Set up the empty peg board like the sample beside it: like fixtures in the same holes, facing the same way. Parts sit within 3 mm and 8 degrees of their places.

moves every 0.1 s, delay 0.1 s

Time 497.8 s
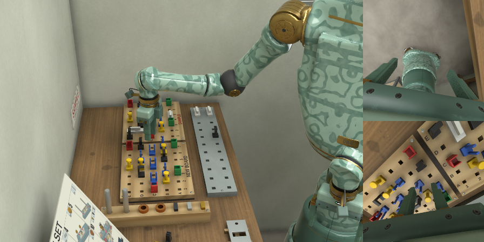C531 R480724596500600498544501590034e550679607 L604723474501600500415501552110e668689500

R537501557501528499500
R536500556501527499500
R536500556500527500500
R536501556500527500500
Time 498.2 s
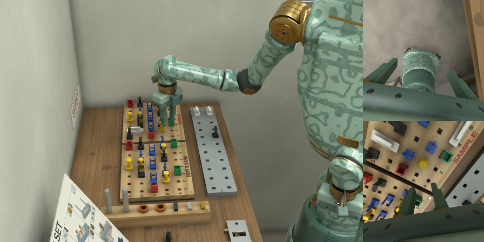C531 R494724620500600498576501565034e565680615 L604723474501600500415501552110e668689500

R537501557500527500500e529499512
R536500556501527499500e525497510
R535500555501526499500e522495510
R532502550501524499500e517495510
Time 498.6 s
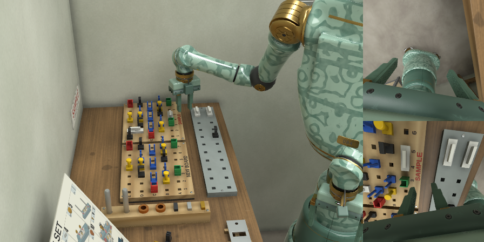C531 R509725643500600498595500531034e577679620 L604723474500600500415501552110e668689500

R528504543500521500500e514496508
R520507530500515500500
R512511519501509500500
R506519509
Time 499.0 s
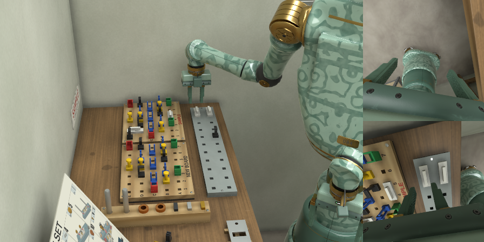C531 R519728657500600498600500508034e581678622 L604723474500600500415501552110e668689500

R502524502
R500524500
R499521500
R500515500
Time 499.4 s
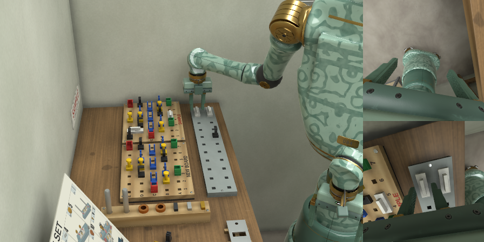C531 R519738658501600499600500508034e580679621 L604723474500600500415501552110e668689500

R500509500
hold
hold
R500500500
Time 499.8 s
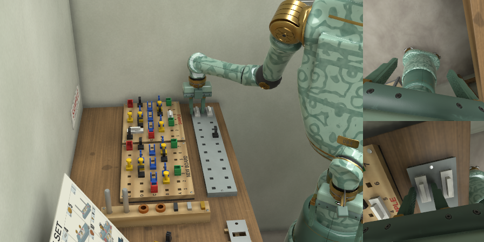C531 R519740658500600499600500508034e580679621 L604723474501600500415501552110e668689500

hold
R500500500500500500466
hold
hold
hold
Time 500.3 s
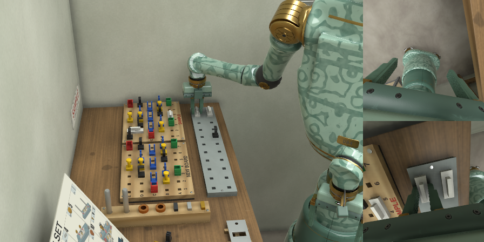C531 R519740658500600499600500508021e580679621 L604723474501600500415501552110e668689500

R501498500
R500493500
R500487500
R499478500
R500471499
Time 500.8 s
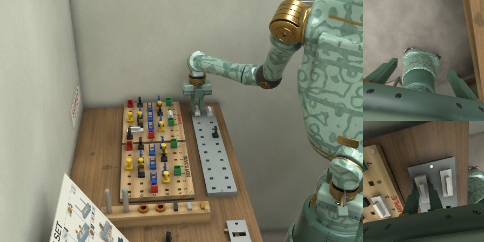C531 R519737658500600499600500508021e581679621 L604723474501600500415501552110e668689500

R497469494499498500500
R494472486499495500500
R487479473500489500500e495503496
R482487460500484499500e491506491
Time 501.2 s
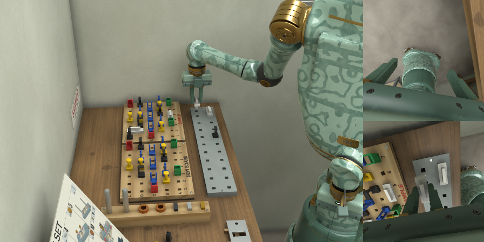C531 R517724654500600499599500513021e580678622 L604723474501600499415501552110e668689500

R476494449500480499500e488507489
R473498443499478500500e485506488
R472500440499476500500e482506486
R472500439499476500500e478506485
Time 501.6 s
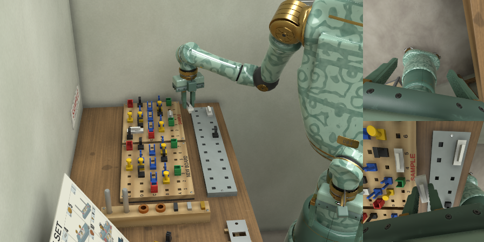C531 R507722632501600499591500541021e574681617 L604723474501600500415501552110e668689500

R472500440499476500500e476505485
R472500439499476500500e473503484
R472499439499476500500e471502483
R472499440499476500500e469500480
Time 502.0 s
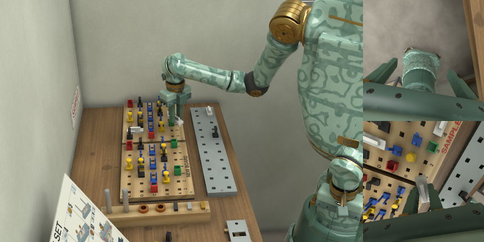C531 R495722607501600499571500570021e563683610 L604723474500600500415501552110e668689500

R472500440499476500500e467499478
R472500440500477501500e467497476
R472500440500477501500e466495473
R472499440499476500500e465492470
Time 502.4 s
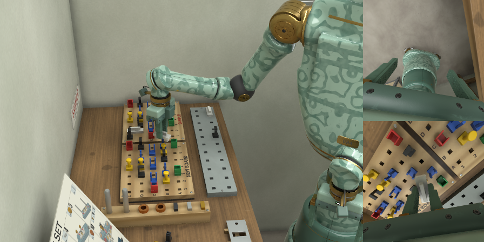C531 R483722582501600500543500590021e549681600 L604723474501600499415501552110e668689500

R472499440499476500500e465489468
R473500441499477500500e467486466
R475502446499479501500e471485466
R478505453499481501500
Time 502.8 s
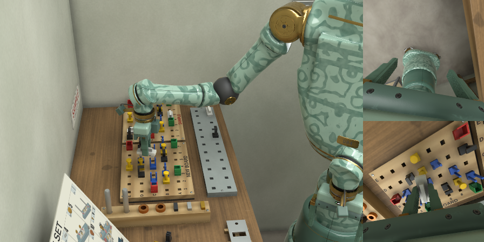C531 R472722557502600500510500599021e535676585 L604723474500600500415501552110e668689500

R484512466499486501500
R490517480499492501500
R496522490
R500522497499499500500
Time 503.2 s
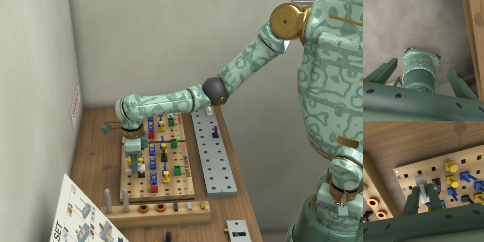C531 R466727544501600500492500600021e530672578 L604723474501600500415501552110e668689500

R501518500
R501511501
hold
R501501500
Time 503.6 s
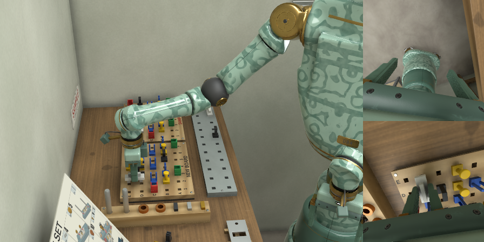C531 R466734544501600499492501600021e530672577 L604723474501600500415501552110e668689500

hold
R500500500
hold
R500500501
R501502500500500499500
R501503500
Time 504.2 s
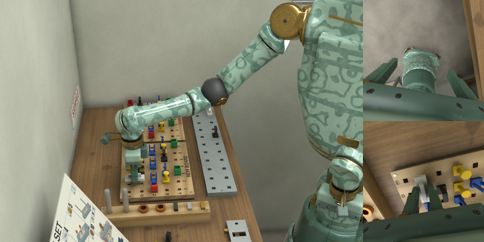C531 R466734544501600499492501600021e530672577 L604723474501600500415501552110e668689500

R501503500
R501503500
R501503501
R501504500
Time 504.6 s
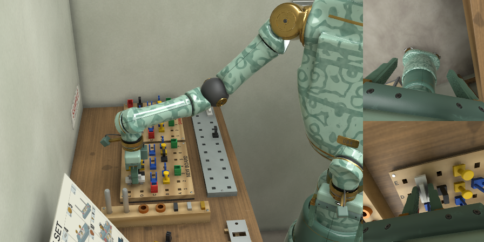C531 R466736544502600499492501600021e530672577 L604723474500600500415501552110e668689500

R501506500
R501506500
R501505500
R500504500
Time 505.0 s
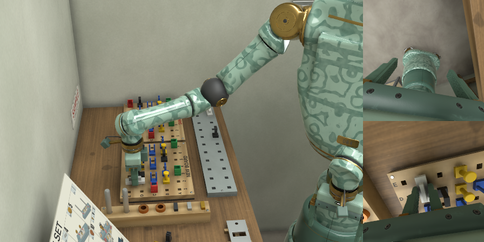C531 R466738544502600499492501600021e530672576 L604723474501600500415501552110e668689500

R500503499
hold
hold
R501501500500500500510
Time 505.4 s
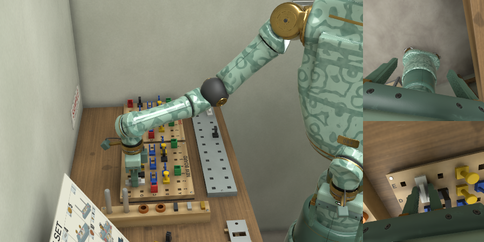C531 R466739544502600499492501600021e529671576 L604723474500600500415501552110e668689500

R501501500500500500506
hold
hold
R500498500
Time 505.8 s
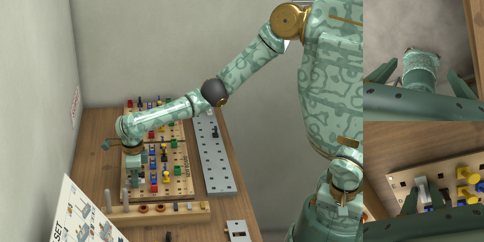C531 R466739544502600500492501600027e530672576 L604723474501600500415501552110e668689500

R500491500
R499482500500500501500
R500472500
R501467501500500501507
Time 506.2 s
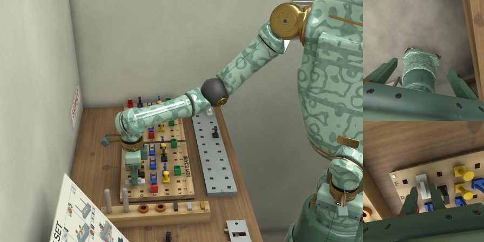C531 R466732544501600499492501600027e530672577 L604723474501600500415501552110e668689500

R504473506500502500500
R507483513500505499500
R514493525500510499500
R521498536500514500500
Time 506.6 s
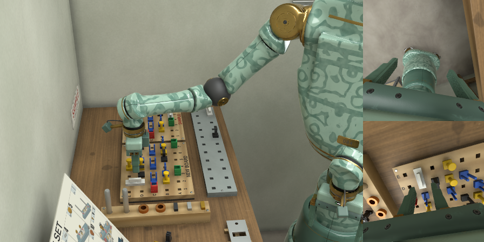C531 R469724549501600499499501600034e533675582 L604723474501600500415501552110e668689500

R527500547500518500500
R530500552500521499500
R532500556500522499500
R532501555501522499500
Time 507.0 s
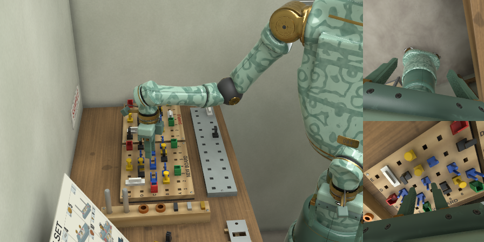C531 R480724570501600498527502596034e547681597 L604723474501600500415501552110e668689500

R532501555501522499500
R532500556501522500500
R532500556500521500500e538504522
R533500556500522499500e538502519
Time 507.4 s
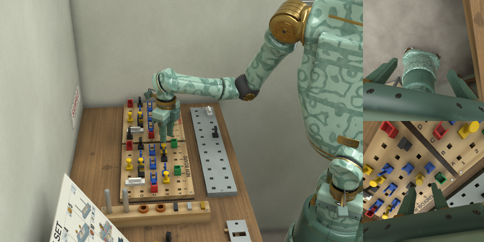C531 R493724593500600499556501583034e563683608 L604723474501600500415501552110e668689500

R533501555500522499500e536499517
R532501555501522499500e534497517
R531500555501521499500e532496514
R531500555501521500500e530495513
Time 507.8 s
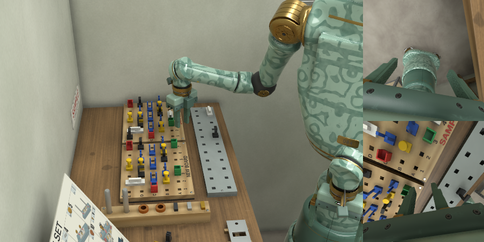C531 R507725616501600498579500561034e577682615 L604723474501600500415501552110e668689500

R532500555500522500500e528494511
R532500554500522500500e525493510
R532500555501522499500e522492510
R531500554501521499500e518492510
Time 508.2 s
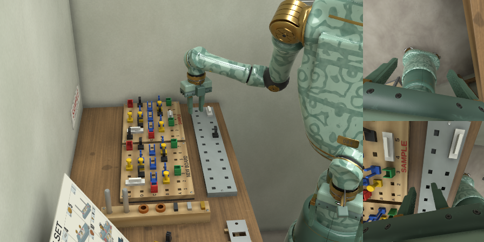C531 R520725639500600498594500534034e588679620 L604723474500600500415501552110e668689500

R528502549501519500500e514493508
R524504542500516500500e510494506
R518507530500512500500
R511511518501507500500
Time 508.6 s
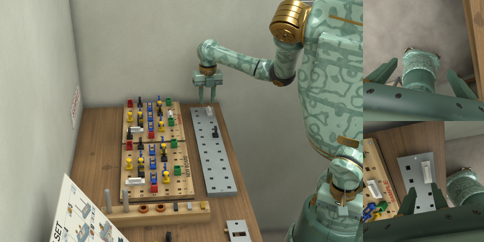C531 R530726657500600498599500510034e592677623 L604723474500600500415501552110e668689500

R505518508501503500500
R501524502
R500525500
R500521500
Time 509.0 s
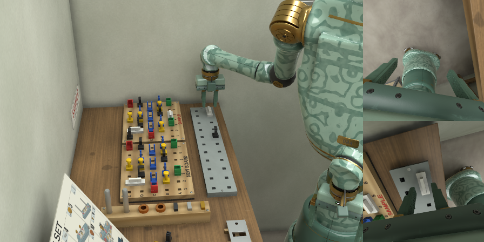C531 R532736659500600498600500508034e592678621 L604723474500600500415501552110e668689500

R500515500
R500509500
hold
hold
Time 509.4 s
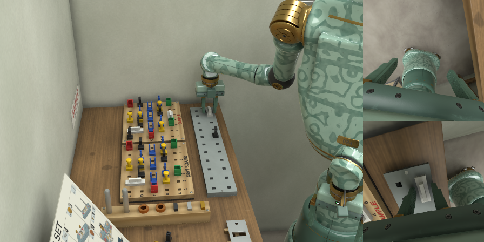C531 R532740659500600499600500508034e591679620 L604723474500600500415501552110e668689500

hold
R500500499500500500466
hold
R500500500
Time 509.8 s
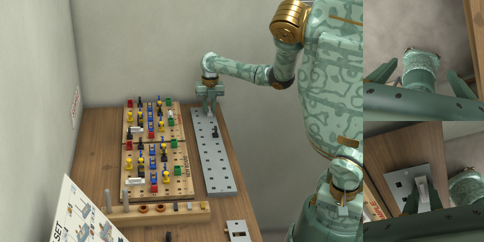C531 R531740659500600499600500508021e591679620 L604723474500600500415501552110e668689500

hold
R500497500
R500491500
R500482501
R500473501
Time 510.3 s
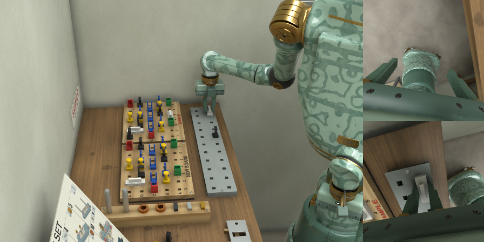C531 R531736659500600499600500508021e592678621 L604723474501600500415501552110e668689500

R500470498500498500500e503497505
R498471493500493500500e503497504
R494476484500484500500e502497504
R490482474500474499500e501497503
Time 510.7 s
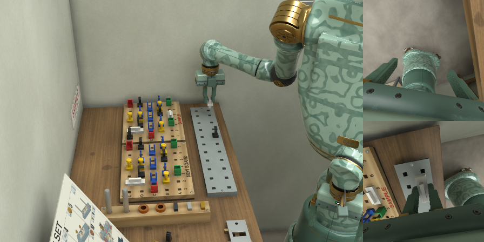C531 R530724656500600499598500519021e593677623 L604723474500600500415501552110e668689500

R487490465499464499500
R484496459499457500500
R483499456499454500500e495505495
R483500454499452500500e491506493
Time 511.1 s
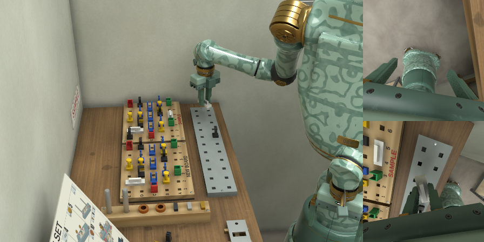C531 R524722640500600499571500570021e593677622 L604723474501600499415501552110e668689500

R483500453499452500500e489505495
R482500454500453500500e487504497
R483500454500453500500e484504497
R483499454499452500500e482503496
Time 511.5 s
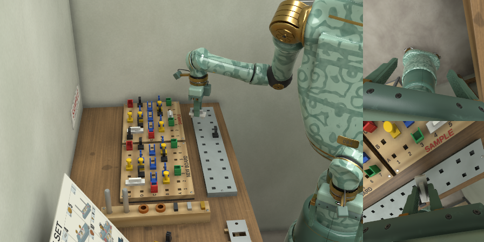C531 R517722620501600500509500600021e587679620 L604723474501600499415501552110e668689500

R483499454499452500500e479503496
R482500454499452500500e476503495
R483500455499453500500e475503494
R483499454499453500500e473502493
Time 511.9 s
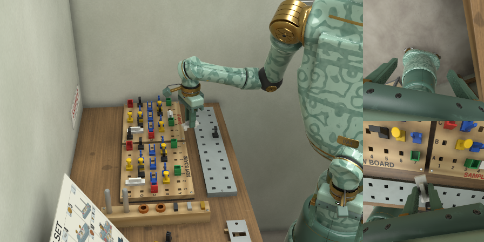C531 R509722601501600499443501582021e578681618 L604723474500600500415501552110e668689500

R483500454500453500500e471502491
R483500454500452500500e469501489
R484501457499455500500e471501487
R486503462499460500500e475502485
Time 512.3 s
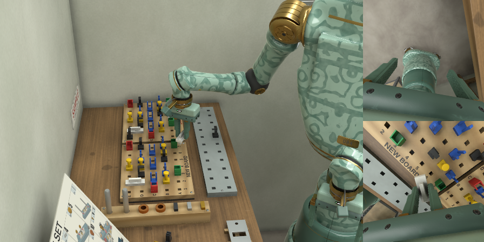C531 R502722582501600500404502528021e565681614 L604723474500600500415501552110e668689500

R489508469499468500500e483503484
R492514479499479500500
R496519489499488501500
R499522496
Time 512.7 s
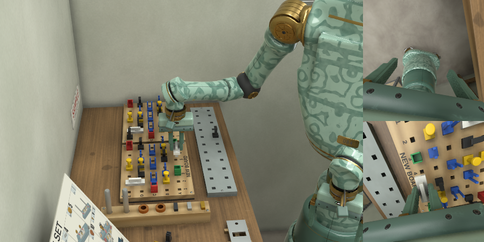C531 R498728572502600499400502493021e560682608 L604723474500600500415501552110e668689500

R501520500
R501514501
R500507501
hold
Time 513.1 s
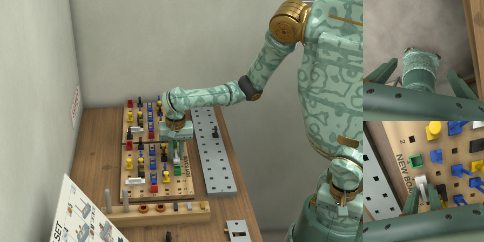C531 R498734572501600499400501492021e562683607 L604723474501600500415501552110e668689500

hold
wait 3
R501501500501500500500
R501502500
R501503500
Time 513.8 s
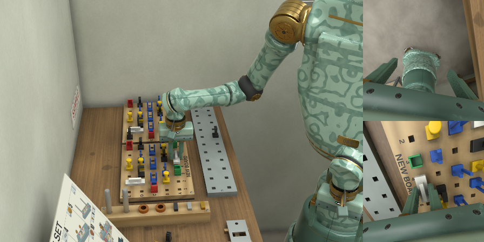C531 R499734572501600500400501492021e562683607 L604723474501600500415501552110e668689500

R500503500
R500503501
R501503501
R501504500
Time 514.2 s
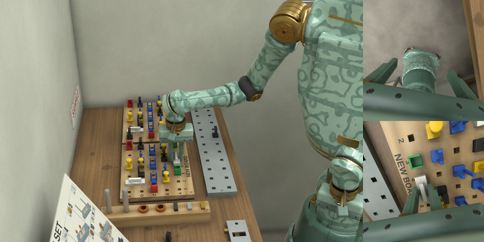C531 R499736572501600500400501492021e562684607 L604723474500600500415501552110e668689500

R501505500
R501505500
R500505500
R500504500
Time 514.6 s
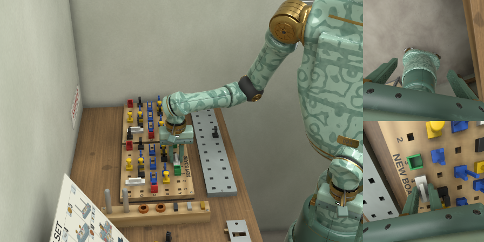C531 R499738572500600500400500492021e563684606 L604723474501600500415501552110e668689500

R500503500
hold
hold
hold
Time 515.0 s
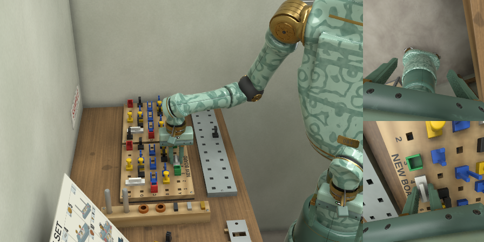C531 R499739572501600499400501492021e562684606 L604723474501600500415501552110e668689500

R500500500
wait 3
R500500500500500500510
R500500500500500500506
hold
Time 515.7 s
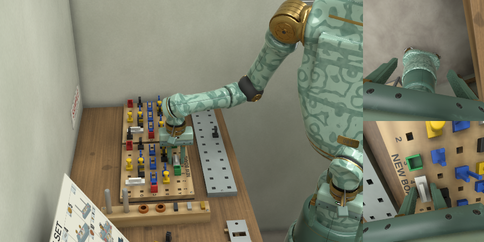C531 R498739572501600499400501492027e562684606 L604723474501600500415501552110e668689500

hold
R500496500
R500489500
R500480500
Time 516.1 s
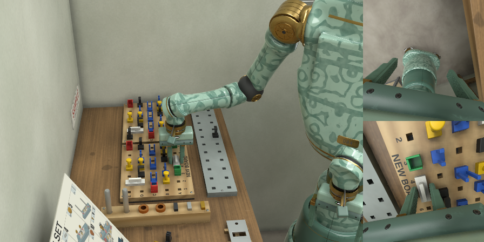C531 R498737572501600500400501492027e562683607 L604723474501600500415501552110e668689500

R501471500
R502469502500500500507
R506476507
R513486515e511497513
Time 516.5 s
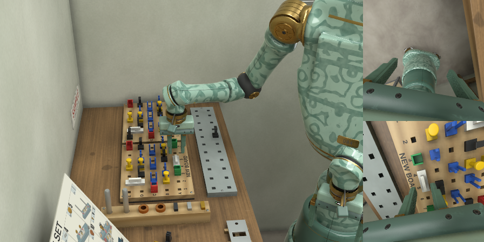C531 R499726573500600499400500492034e561682610 L604723474501600500415501552110e668689500

R522494527500500499500e525497517
R531498537e538496522
R539500546e549493525
R543500549e555490523
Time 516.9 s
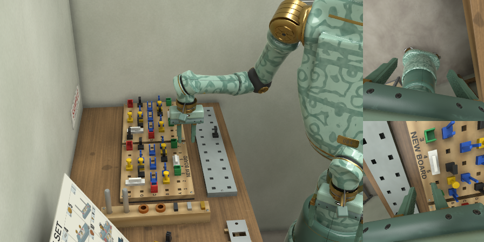C531 R511724588501600499400501493034e576680619 L604723474501600500415501552110e668689500

R544500552e558486519
R542501550e555484513
R537503545e548485507
R531505537e539488502
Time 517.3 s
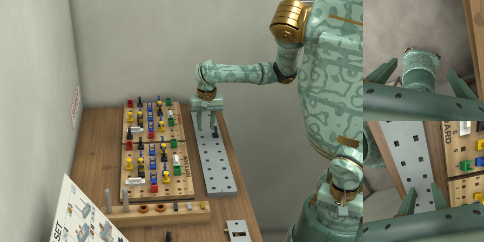C531 R529725609501600499400500493034e599674625 L604723474500600500415501552110e668689500

R521508524e526494497
R513513514e515500493
R505521506e506506490
R501525501e502509488
